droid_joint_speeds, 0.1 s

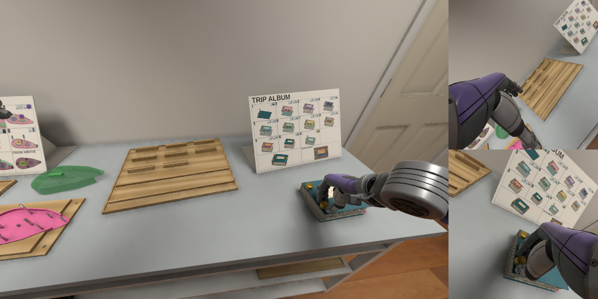R joints 97 69 -76 123 50 -63 54, 500 -231 60, 0 1 -100, 99 12 0, 15, tips 14 32 124, 25 62 126, 6 61 125, -10 40 66. L joints 98 118 -22 125 116 -86 21, 290 380 362, 0 0 -100, -100 0 0, 96, tips 15 12 123, 21 -106 124, 4 -106 125, -13 -107 122. Torso joints 378. Base. Head 9 36. Camera 188 14 452, 79 13 -59, 16 -99 0

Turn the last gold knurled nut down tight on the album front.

[-0.07, -0.47, 0.09, 0.06, -0.42, -1.31, 1.57, 1.00, 0.000, 0.000, 0.000, 0.000, 0.000, 0.000, 0.000, 0.000, 0.000, 0.000, 0.000, 0.000, 0.00, 0.00, 0.00, 0.01, 0.00, 0.00, 0.01, 0.00, 0.000, 0.000, 0.000, 0.000, 0.000, 0.000, 0.000, 0.000, 0.000, 0.000, 0.000, 0.000, 0.001, 0.000, 0.000, 0.00, 0.00, 0.00]
